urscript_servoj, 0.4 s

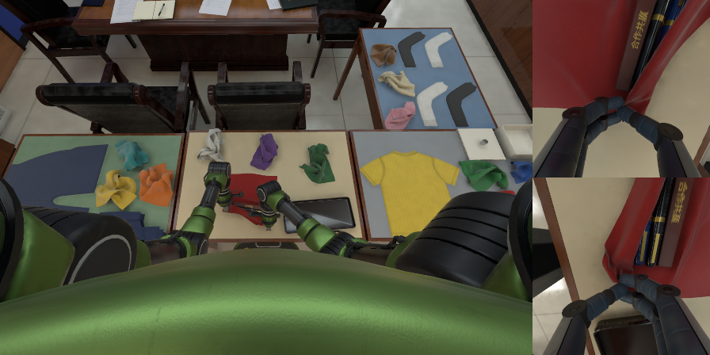R joints -40 -2 70 25 -100 37, 262 -10 809, 0 0 -100, 100 0 0, 0, tips 0 0 140, 12 6 144, -12 2 143. L joints -7 -1 69 5 -108 7, 346 180 811, 0 0 -100, -100 0 0, 0, tips 0 3 140, 12 -6 144, -12 -5 144. Torso joints 828. Base. Head 0 69. Camera 88 1 1808, 36 0 -93, 0 -100 0
servoj([-0.6955, -0.0368, 1.2284, 0.4317, -1.7463, 0.6464]) # right
rq_move(255) # right
set_thumb([0.000, 0.000, 0.140]) # right
set_index([0.012, 0.006, 0.144]) # right
set_middle([-0.012, 0.002, 0.143]) # right
servoj([-0.1174, -0.0100, 1.2041, 0.0845, -1.8874, 0.1173]) # left
rq_move(255) # left
set_thumb([0.000, 0.003, 0.140]) # left
set_index([0.012, -0.006, 0.144]) # left
set_middle([-0.012, -0.005, 0.144]) # left
set_torso([0.828])
set_base([0.000, 0.000, 0.0000])
set_head([0.0002, 1.1983])

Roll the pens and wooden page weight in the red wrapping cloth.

servoj([-0.6644, -0.0213, 1.2598, 0.4190, -1.8015, 0.6397]) # right
set_thumb([0.000, 0.018, 0.128]) # right
set_index([0.012, -0.012, 0.135]) # right
set_middle([-0.012, -0.013, 0.135]) # right
set_thumb([0.000, -0.015, 0.129]) # left
set_index([0.012, 0.011, 0.135]) # left
set_middle([-0.012, 0.011, 0.136]) # left
